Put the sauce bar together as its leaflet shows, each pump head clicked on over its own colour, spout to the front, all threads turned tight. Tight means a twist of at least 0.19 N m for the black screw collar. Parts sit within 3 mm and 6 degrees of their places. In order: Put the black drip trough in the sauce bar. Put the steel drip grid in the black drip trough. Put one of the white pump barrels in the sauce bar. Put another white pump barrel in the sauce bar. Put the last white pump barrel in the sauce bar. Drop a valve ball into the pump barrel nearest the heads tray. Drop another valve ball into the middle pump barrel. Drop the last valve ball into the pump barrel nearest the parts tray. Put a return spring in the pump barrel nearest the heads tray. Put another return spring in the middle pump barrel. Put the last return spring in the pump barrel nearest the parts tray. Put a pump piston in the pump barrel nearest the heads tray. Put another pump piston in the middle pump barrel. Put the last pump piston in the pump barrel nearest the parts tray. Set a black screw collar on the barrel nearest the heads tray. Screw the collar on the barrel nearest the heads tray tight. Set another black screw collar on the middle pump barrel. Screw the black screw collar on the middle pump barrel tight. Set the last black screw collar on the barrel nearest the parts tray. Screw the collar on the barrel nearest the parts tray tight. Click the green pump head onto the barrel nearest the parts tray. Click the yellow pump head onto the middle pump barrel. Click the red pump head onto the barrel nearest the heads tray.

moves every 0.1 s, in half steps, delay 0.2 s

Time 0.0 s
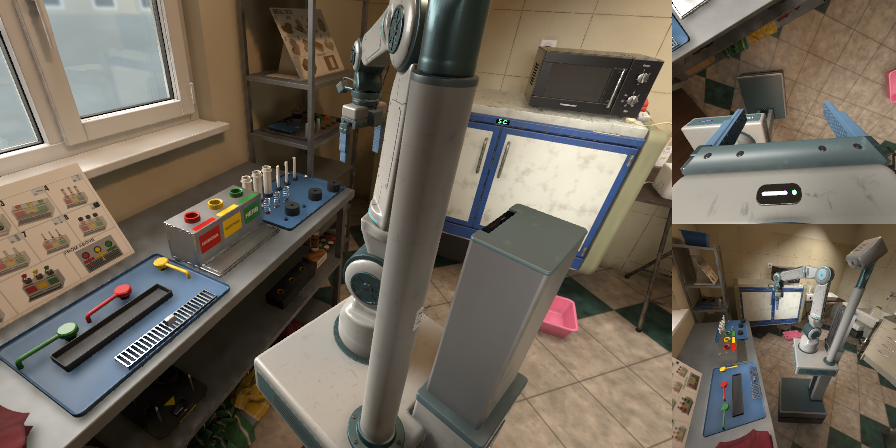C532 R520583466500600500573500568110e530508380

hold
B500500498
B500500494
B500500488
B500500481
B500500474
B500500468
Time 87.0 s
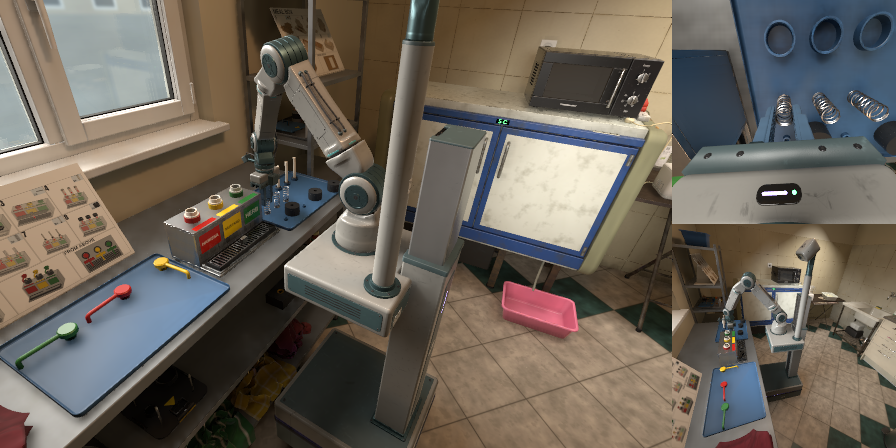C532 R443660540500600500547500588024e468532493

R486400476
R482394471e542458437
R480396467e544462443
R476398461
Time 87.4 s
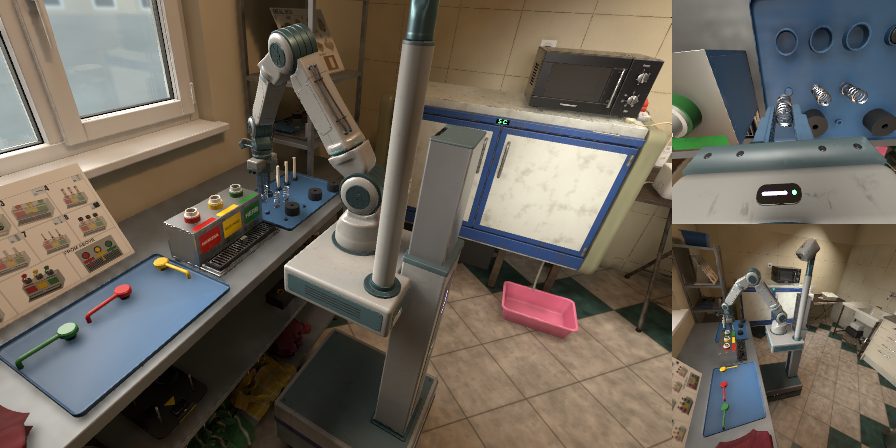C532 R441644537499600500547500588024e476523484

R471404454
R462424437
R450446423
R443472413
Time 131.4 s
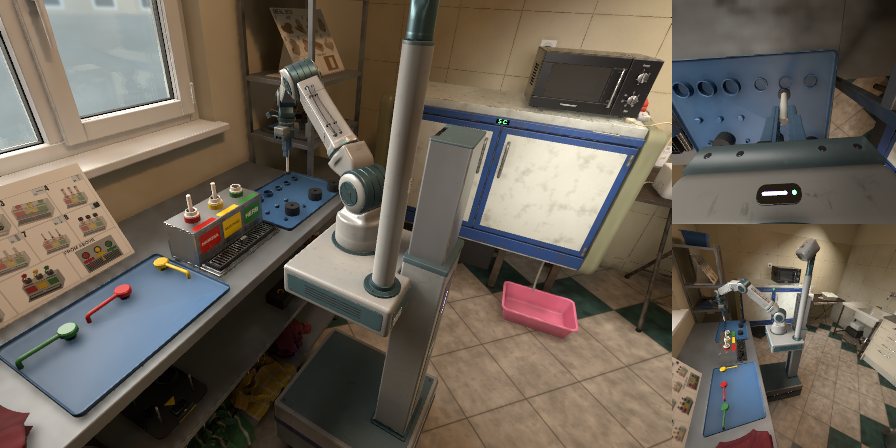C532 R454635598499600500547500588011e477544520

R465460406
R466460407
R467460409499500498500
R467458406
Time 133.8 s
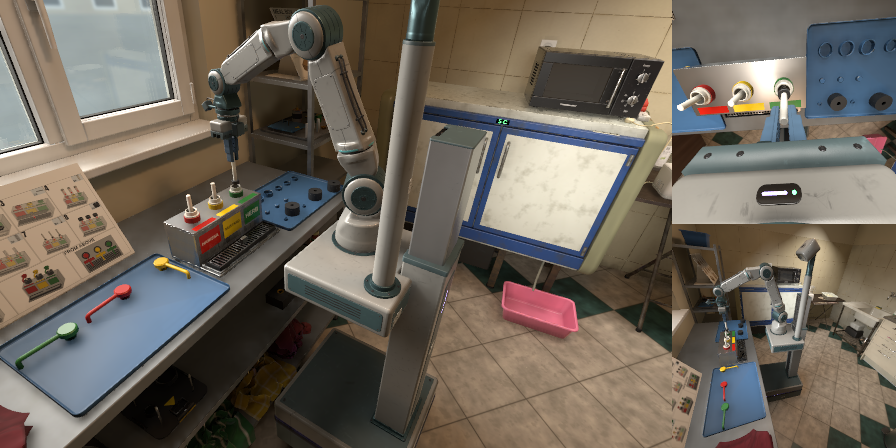C532 R423611516500600499547501588011e488514470

R500530500
R500544500
R502550499
R501550497
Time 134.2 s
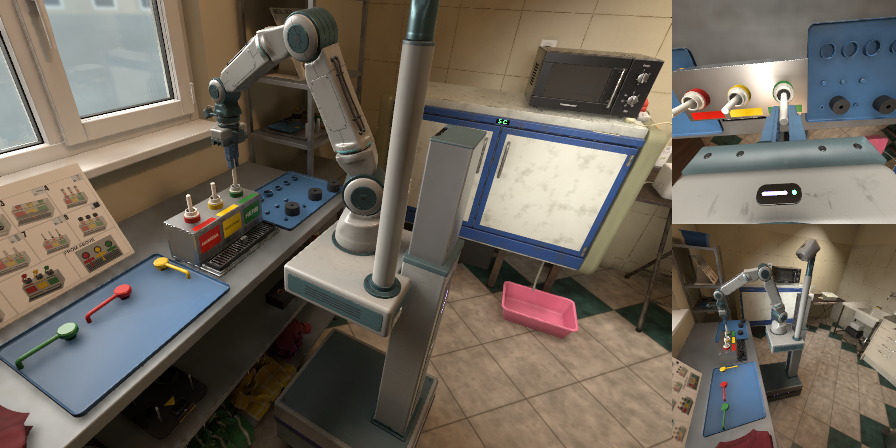C532 R423616516500600499547501588011e486515470

R499538498
R500524500
R500510500
hold
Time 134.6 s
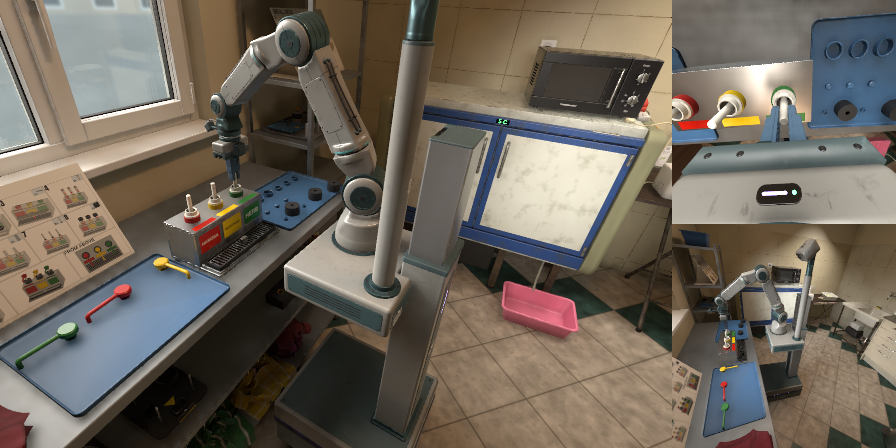C532 R423626516500600499547500588011e481518472

hold
R502500499
hold
R501500497
hold
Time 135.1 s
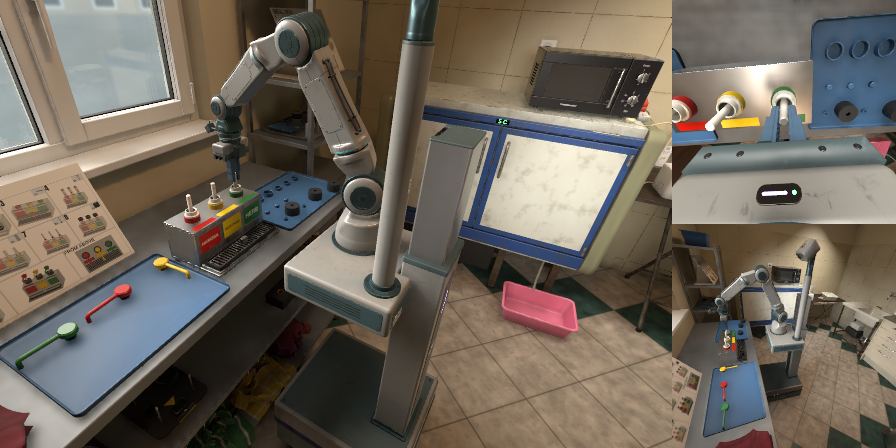C532 R423626515500600500547500588011e481518472

hold
hold
R500500500500500500520
hold
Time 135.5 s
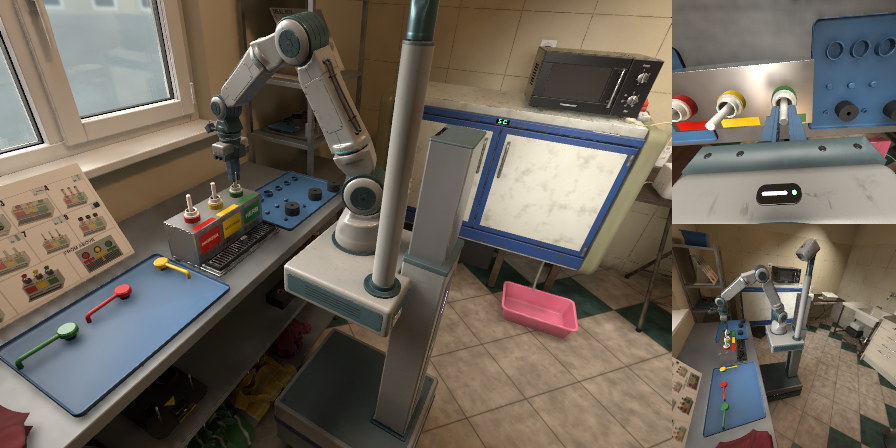C532 R423626515500600500547500588011e481518472

hold
hold
R501488502
R501468502
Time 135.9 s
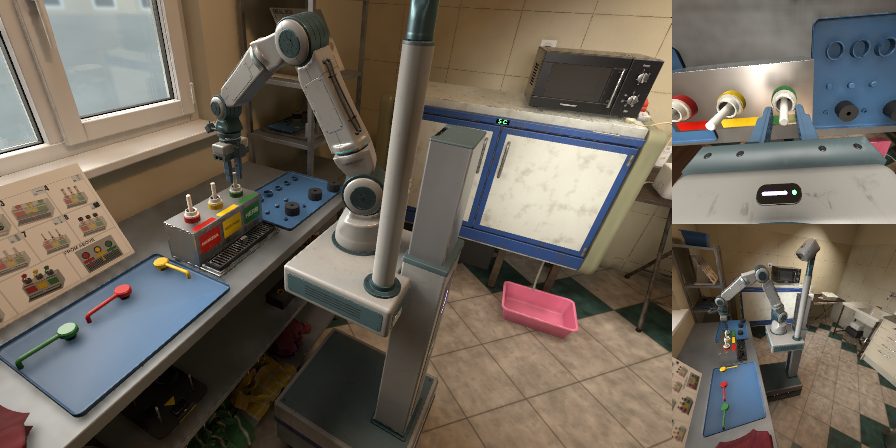C532 R423626515500600500547500588031e481518472

R504450502
R511444505
R526454516500504500540
R550472534500510500540
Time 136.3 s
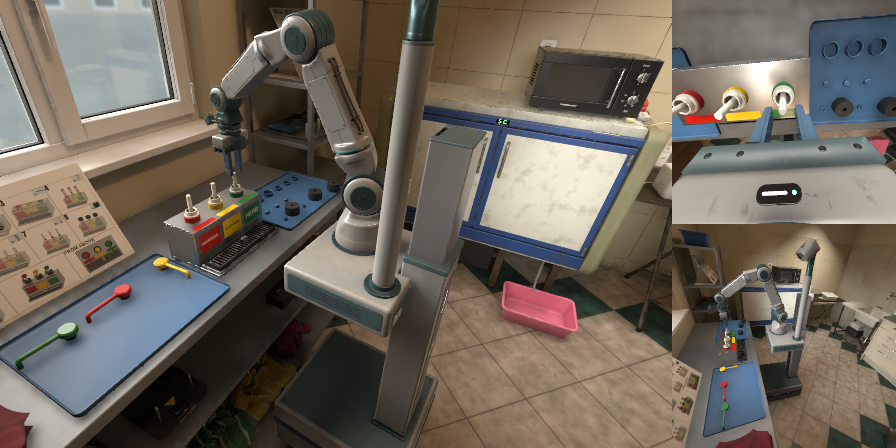C532 R424618516500600500547500588031e484516471

R568494546500512500540
R574518549500512500510e519494506
R569542545501512497500
R560562539502512499500
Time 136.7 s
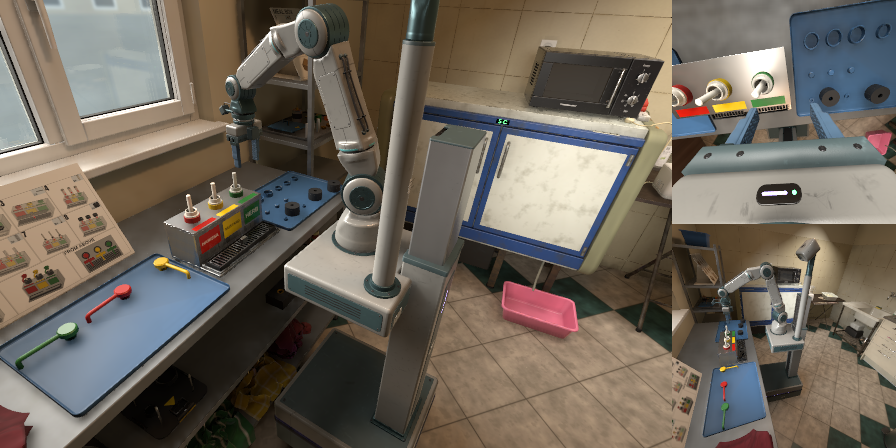C532 R435614523499600500553501585074e492513471

R558574538500510500500
R556578537500510500500
R554578536500510500500
R553576534500510500500
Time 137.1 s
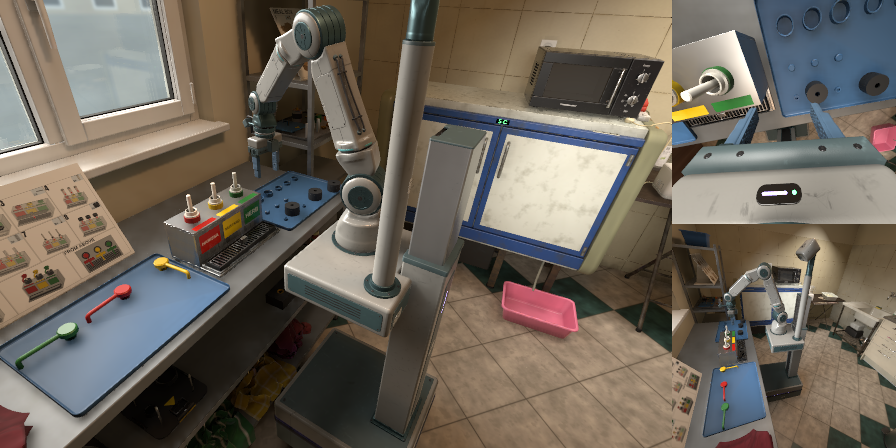C532 R448628531500600499560500580074e490514475

R554576536500508500500
R553574534500508500500
R547566531500508500500
R537550523502508499500
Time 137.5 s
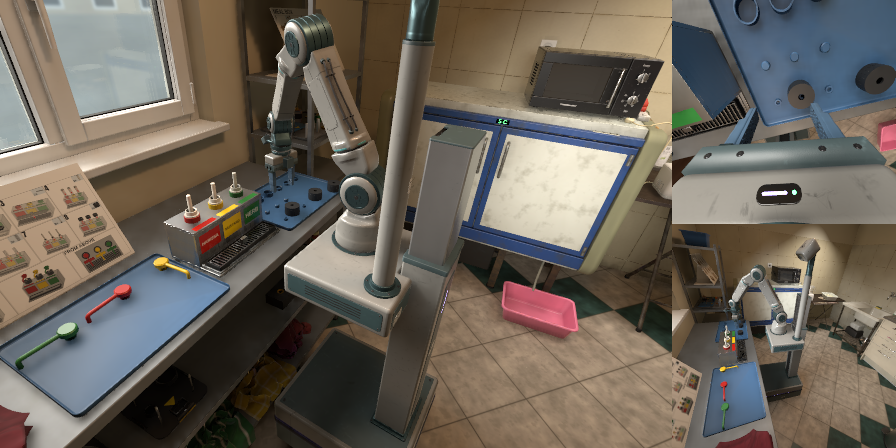C532 R460645539500600499565501576074e484519485

R523530513
R508512504
R501502502501500502500
hold
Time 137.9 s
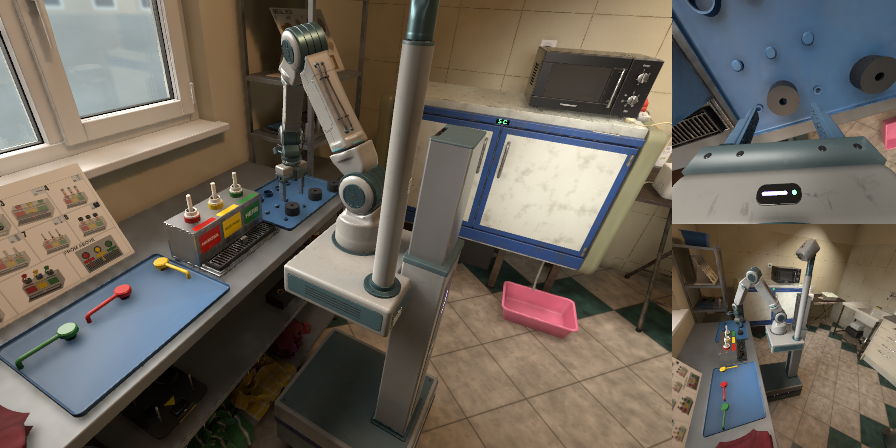C532 R467654543501600500568500573074e481524494

hold
R497520499
R496542498
R497550499
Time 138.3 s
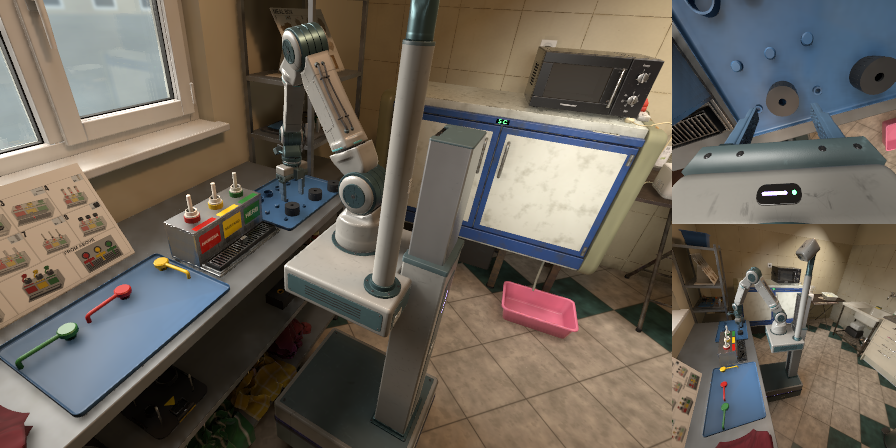C532 R467654543500600500568500573074e481524494

R499544498498500501500
R500538500
R500532500
R500520500
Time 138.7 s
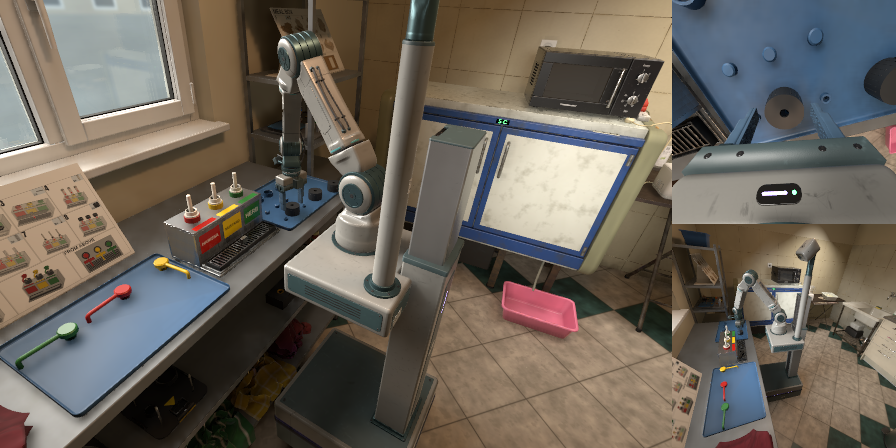C532 R466664543500600499568501573074e478529500

hold
hold
R500498500500500500460
R500500500500500500460
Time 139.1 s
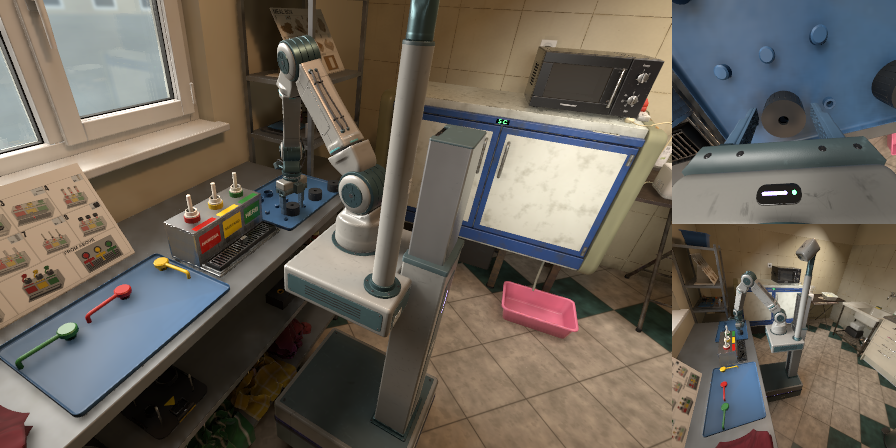C532 R466668543500600499568501573074e476531504

R500500500500500500460
R500500500500500500490
R500500500500500500490
R500500500500500500490
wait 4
R498474497
R493446493500492500500
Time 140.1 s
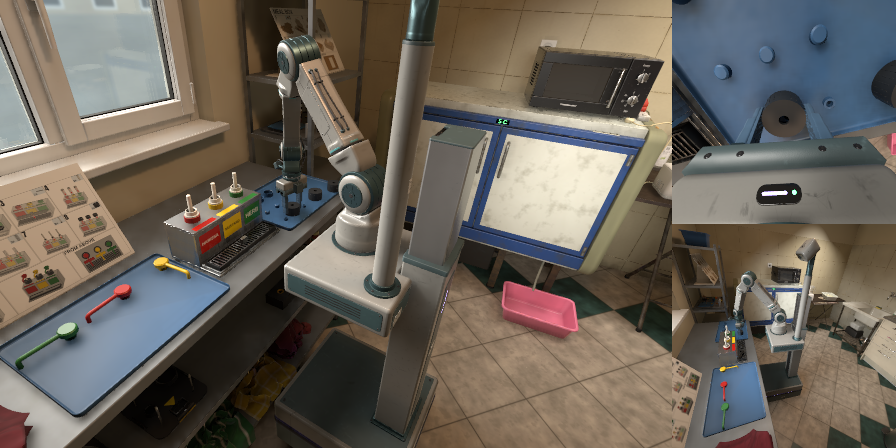C532 R466668543500600499568501573055e476531504

R481424479500468500500
R468416464500442500500e530452431
R460412455500428500500
R455410451500424500500
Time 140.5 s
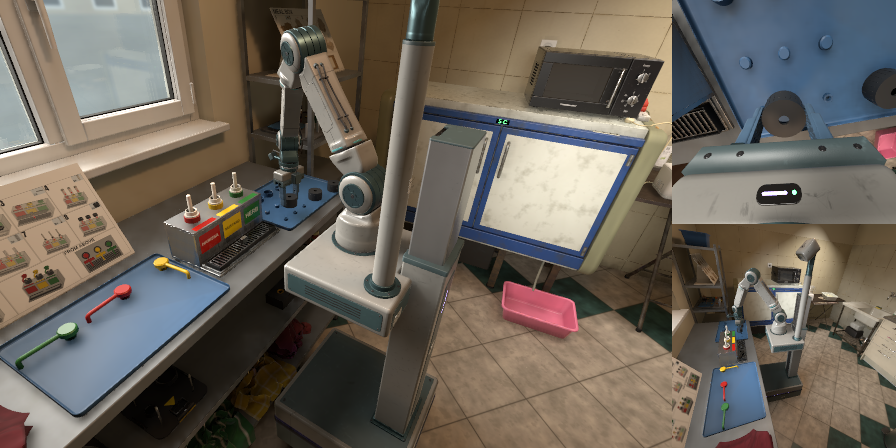C532 R463656540500600499555501583055e480525496

R455412451500426500500
R453416449500426500500
R455424451500424500500
R456434453499422498500
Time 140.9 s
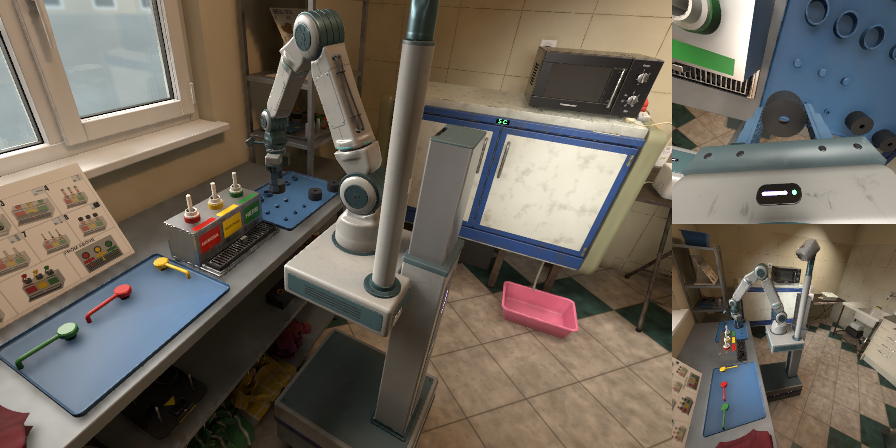C532 R454637529500600500502500600055e490516482

R455440451499418498500
R452442448500416500500
R448446446500418500500
R447454444500418500500
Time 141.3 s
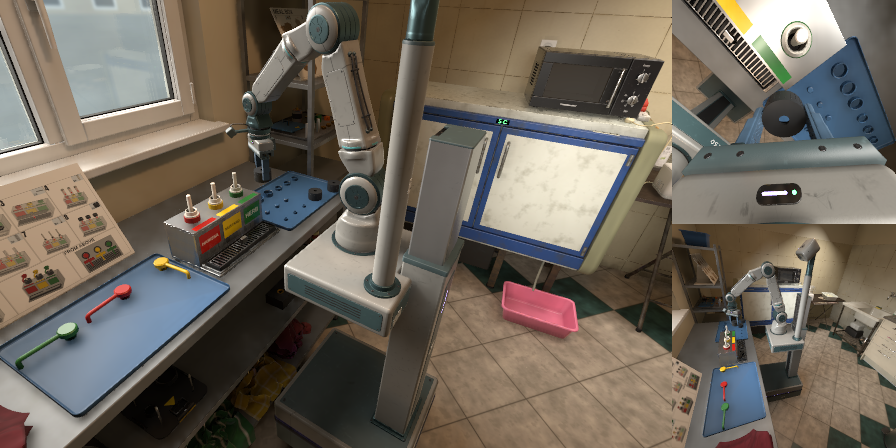C532 R444622519501600500445501583055e498512475

R447464444500418500500
R451474446500418500500
R452484448498418501500
R451490449498416501500
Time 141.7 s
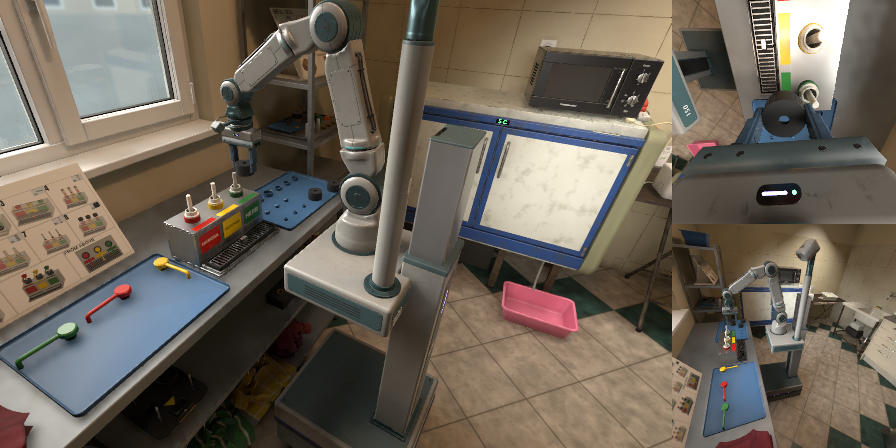C532 R433613507501600501407501536055e500511471

R451492449500416500500
R452496448500416500500
R451500446500416500500
R451500446498416501500
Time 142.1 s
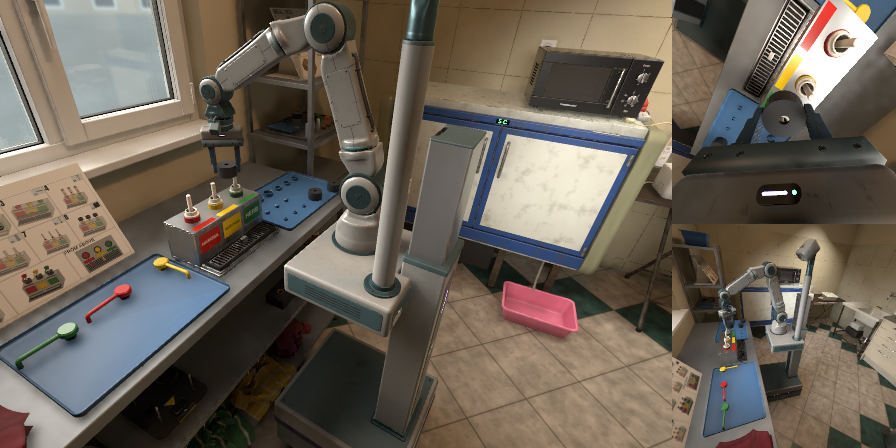C532 R422611496501600501404501474055e496512471

R452502448498416501500
R451504449500416500500e466514496
R449508447500418500500
R452512448498420501500
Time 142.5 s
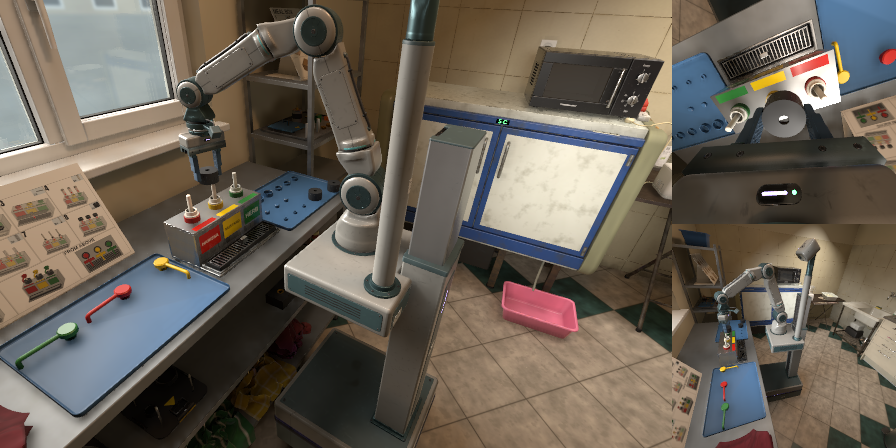C532 R410611483500600501444501417055e488515471

R463512460499436503500
R474510472499456503500e480514528
R487504485500476500500e490510531
hold
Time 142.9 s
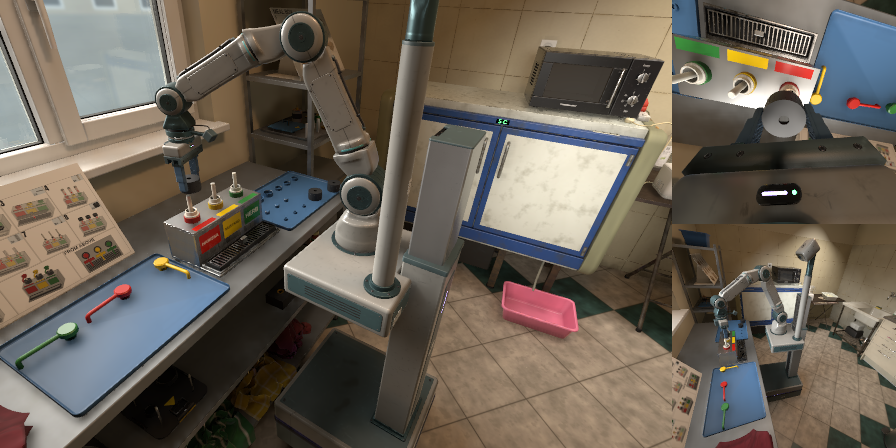C532 R402613475499600501486501401055e482517472

hold
hold
R500522500
R499544498
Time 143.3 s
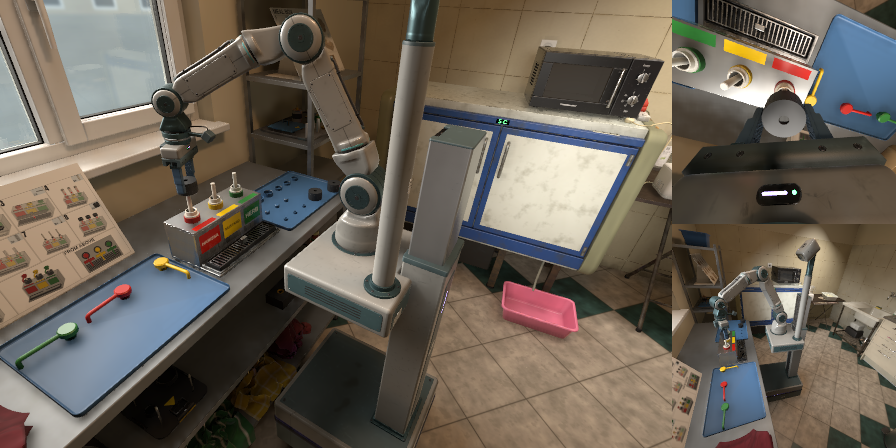C532 R401614473500600501493501400055e481518476

R499548498
R499536498498500501500e487510521
R500526500e490508521
R501524502e491508511
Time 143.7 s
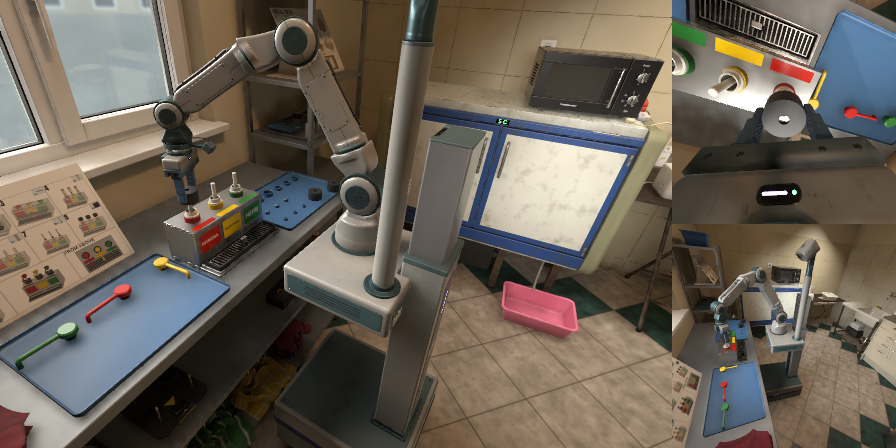C532 R401623473500600500493500400055e477521478

R502536499e485512513
R500544500e480518521
R498538501e482516517
R500526500500508500500e487510506
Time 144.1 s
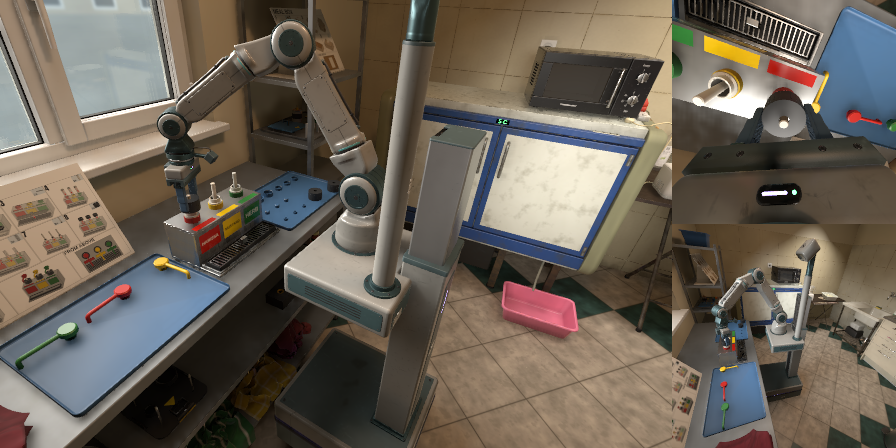C532 R401629473499600500493500400055e475522480

R502512499500546500500
R500504500500588500500
R500502500500608500500
R500504500500612500500
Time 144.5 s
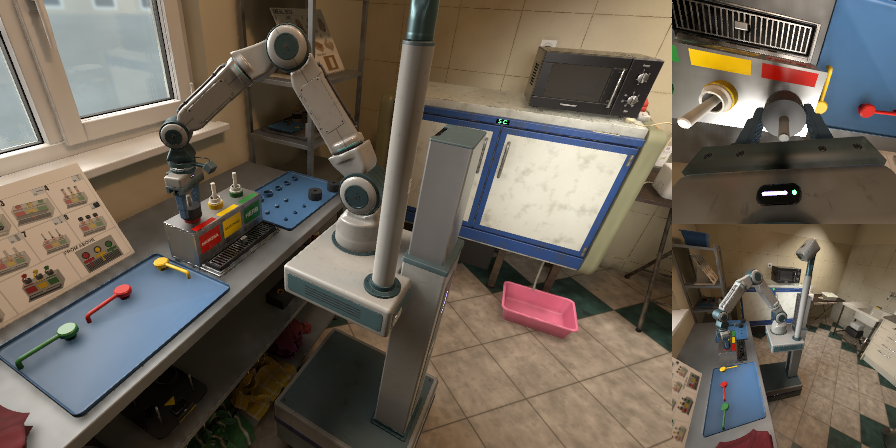C532 R401633473499600500460500408055e472524480

R502504499500612500500
R502504499500612500500
R502504499498612501500
R502504499498614501500
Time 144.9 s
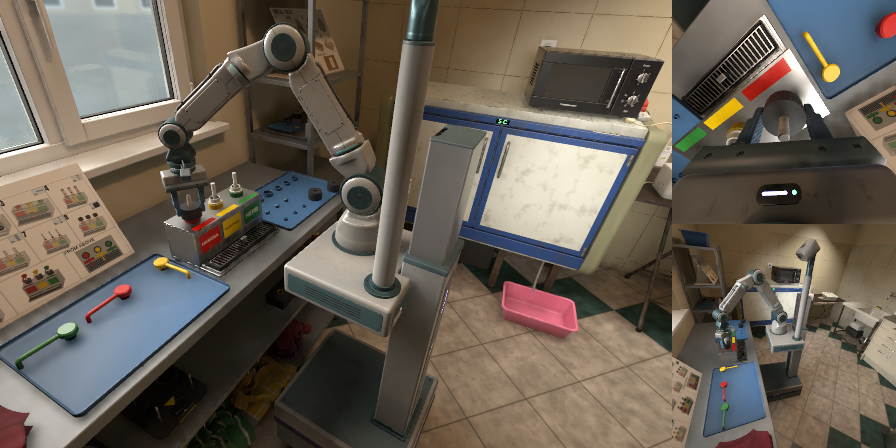C532 R401633473500600501409500458055e472523475

R502504499498614501500
R502504499498612501500
R502504499498612501500
R502504499498612501500e495500465
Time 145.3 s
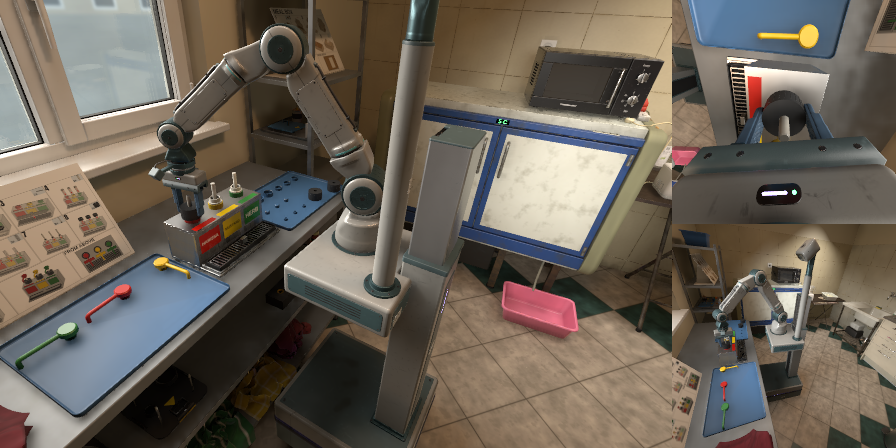C532 R401634473500600501413500549055e471523468

R502504499500612500500
R502504499500612500500
R502504499500614500500
R502504499500614500500
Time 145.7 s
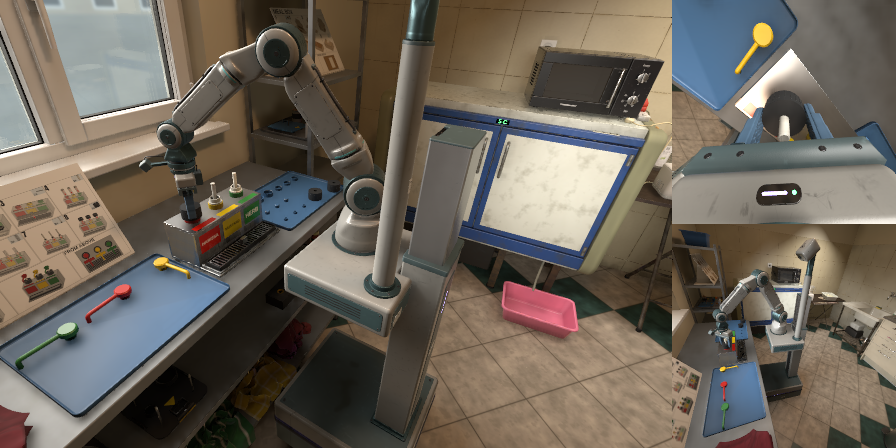C532 R401634473500600500478500597055e471523461

R502504499500612500500
R502504499500612500500
R502504499500612500500
R501504497500612500500
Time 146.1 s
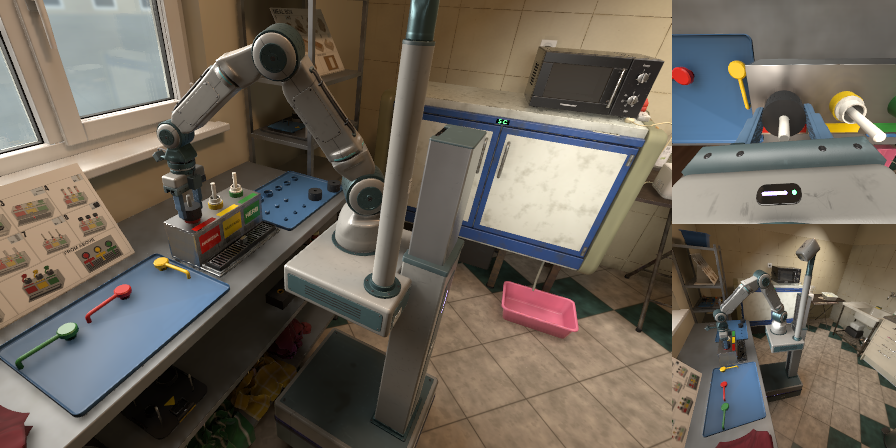C532 R401634473500600500549500587055e470523457

R501504497500612500500
R501504497500612500500
R501504497500612500500e495512460
R501504497500614500500
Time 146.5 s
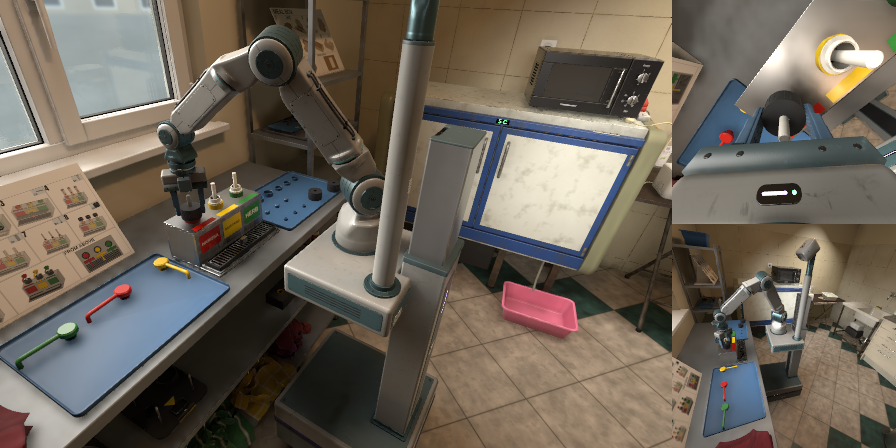C532 R401634473500600500597500522055e469525451

R501504497500614500500
R501504497500612500500
R501504497500612500500
R501506497500612500500
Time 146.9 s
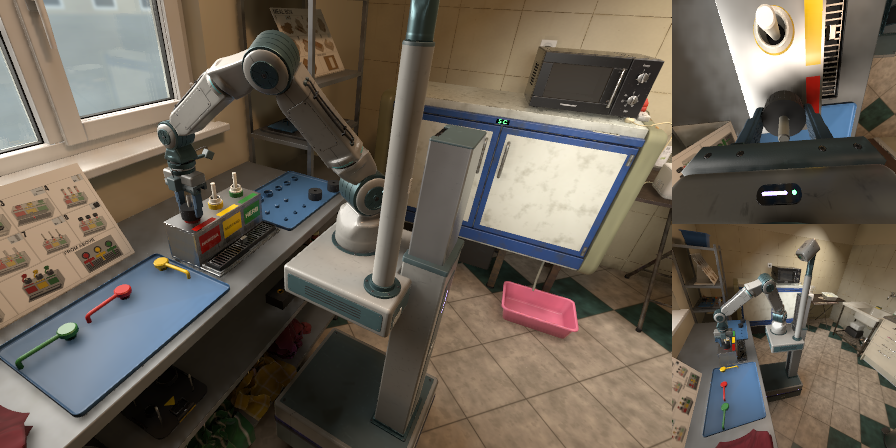C532 R401634473500600500581500442055e468527443

R502506499500612500500e488526447
R501506497500604500500
R501504497500566500500
R501504497500524500500
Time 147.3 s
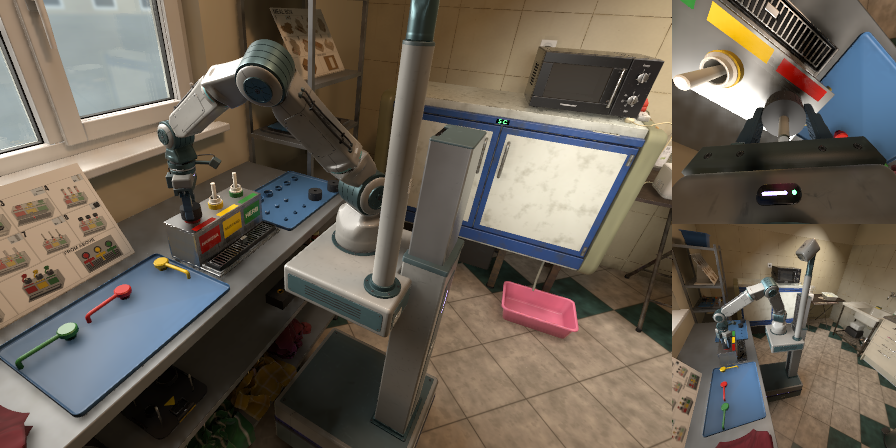C532 R401634473500600500504500400055e466532432

hold
hold
R501504497500500500511
hold
hold
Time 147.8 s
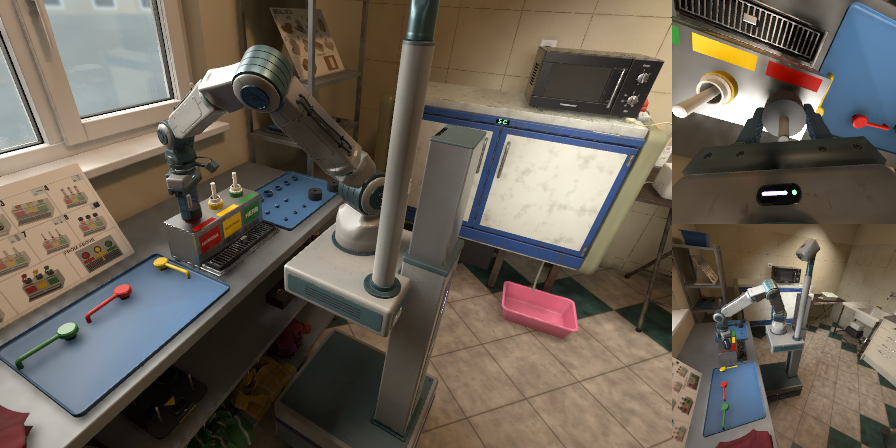C532 R401634473500600500493500400055e465533430

hold
R501500502500474500500
R501500502500430500500
R501500502500400500500e507482532
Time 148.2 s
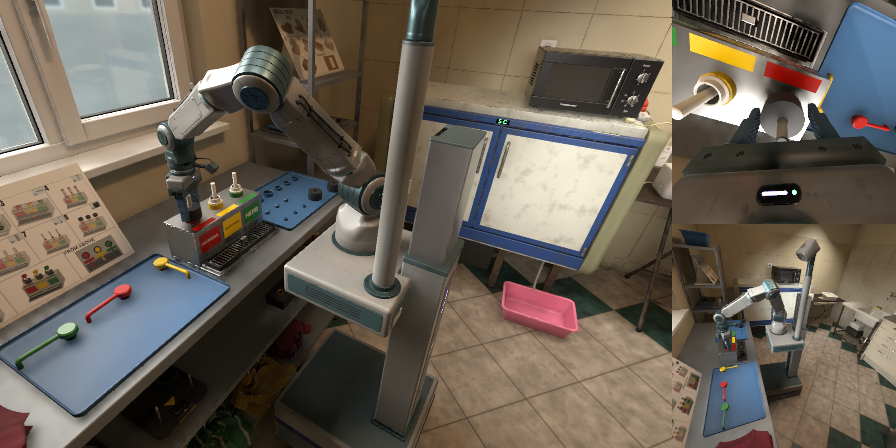C532 R401634473500600500495500400066e465533431

R500498500500390500500
R499500498500388500500
R498500501500388500500
R501500502500388500500
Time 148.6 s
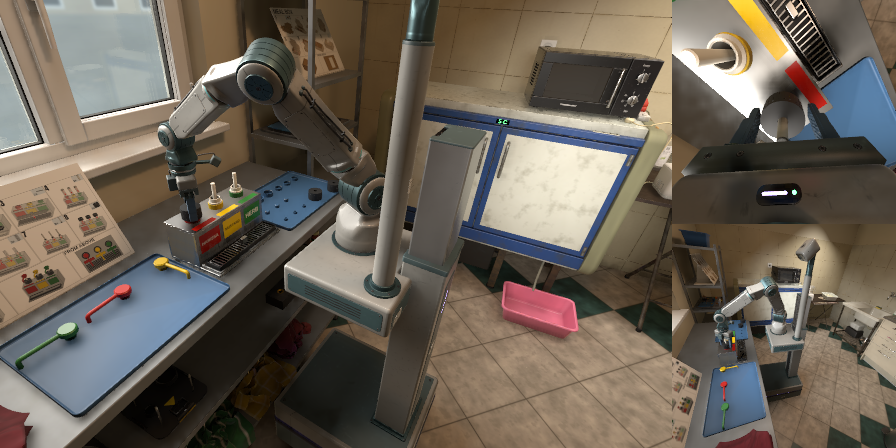C532 R401634473500600500563500422066e467529439

R500498500500388500500
R500498500500388500500
R500498500500388500500
R500500500500390500500
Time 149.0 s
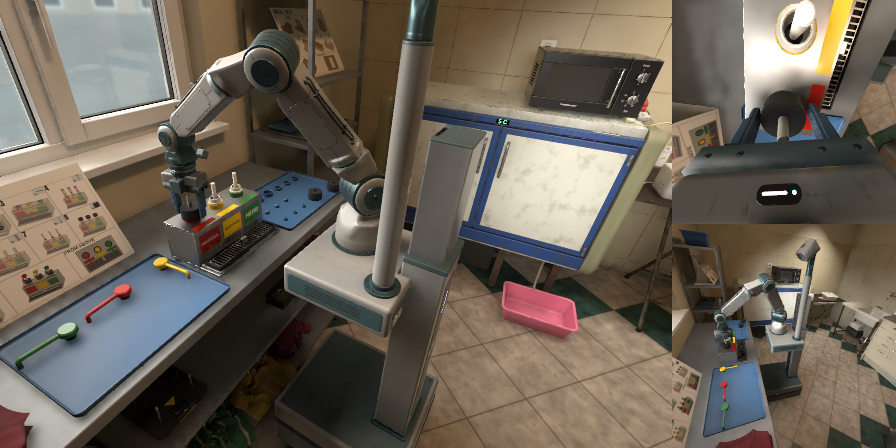C532 R401635473500600500599500485066e468526445

R500500500500390500500e504494527
R500500500499388498500
R502500499499388498500
R501500502500388500500
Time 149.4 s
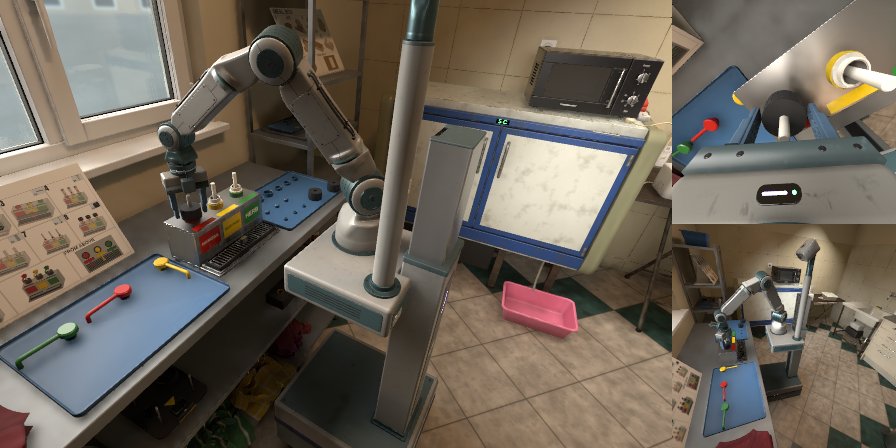C532 R401634473499600500578500563066e469524452

R501500502500388500500
R500500500500388500500
R500500500500390500500
R500500500500390500500
